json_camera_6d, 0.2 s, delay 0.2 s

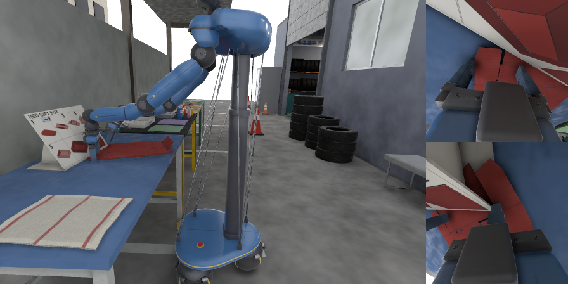R -686 -1 1485, -37 93 -6, -7 4 100, 0. L -651 74 1257, -5 94 34, -30 -34 89, 94. Base. Camera 1232, 3 -97 -26
{"right": {"position": [-0.686, -0.001, 1.485], "rotation": [-0.926, -0.374, -0.046, -0.065, 0.039, 0.997], "gripper": 0.000}, "left": {"position": [-0.651, 0.074, 1.257], "rotation": [-0.953, 0.052, -0.297, -0.297, -0.339, 0.893], "gripper": 0.094}, "base": [0.000, 0.000, 0.000]}

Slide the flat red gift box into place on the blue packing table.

{"right": {"position": [-0.684, 0.004, 1.472], "rotation": [-0.929, -0.365, -0.055, -0.084, 0.064, 0.994], "gripper": 0.000}, "left": {"position": [-0.652, 0.074, 1.268], "rotation": [-0.955, 0.053, -0.293, -0.291, -0.374, 0.881], "gripper": 0.094}, "base": [0.000, 0.000, 0.000]}
